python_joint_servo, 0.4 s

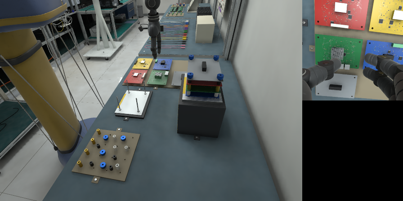R joints 85 31 -108 109 -72 -11 92, 662 -95 148, 1 1 -100, 25 97 1, 43, tips 0 -34 176, 15 32 178, -15 32 178. Torso joints 901. Base. Camera 570 -1029 538, 3 78 -62, 99 -10 -7
arm.servo_j([1.478, 0.535, -1.877, 1.898, -1.249, -0.199, 1.597])
arm.gripper.move(0.043)
arm.move_thumb(0.000, -0.034, 0.176)
arm.move_index(0.015, 0.032, 0.178)
arm.move_middle(-0.015, 0.032, 0.178)
torso.move(0.901)
base.move(0.000, 0.000, 0.000)

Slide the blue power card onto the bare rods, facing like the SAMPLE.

arm.servo_j([1.454, 0.364, -1.862, 1.705, -1.254, -0.158, 1.622])
arm.gripper.move(0.049)
arm.move_thumb(0.000, -0.036, 0.176)
arm.move_index(0.015, 0.035, 0.178)
arm.move_middle(-0.015, 0.035, 0.178)
torso.move(0.900)
